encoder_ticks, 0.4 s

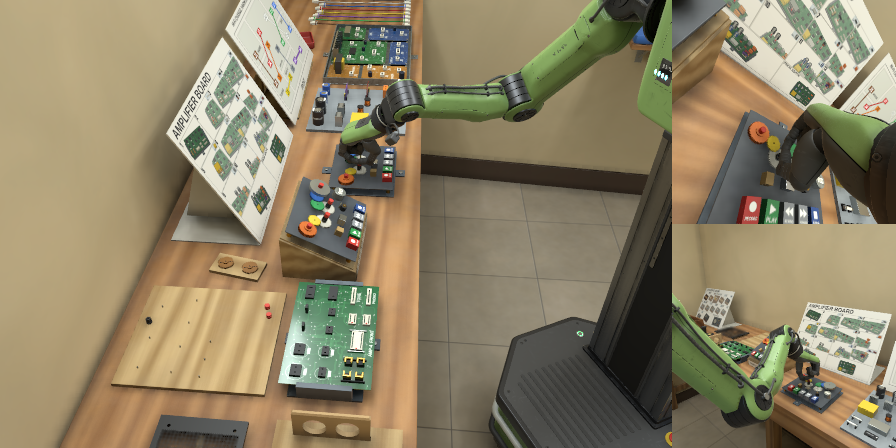R joints 12 31 95 -84 39, 503 -433 39, -11 -13 -99, 74 -68 1, 0, tips 17 40 105, 20 51 106, 7 44 67, -10 41 59. Torso joints 714. Base. Camera 990 702 894, -27 -72 -64, -93 37 -2
2181,2404,3128,1092,2493,0,17,40,105,20,51,106,7,44,67,-10,41,59,714,0,0,2048

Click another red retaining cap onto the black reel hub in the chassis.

2174,2403,3109,1110,2493,0,18,46,103,21,44,104,7,45,63,-10,42,56,713,0,0,2048
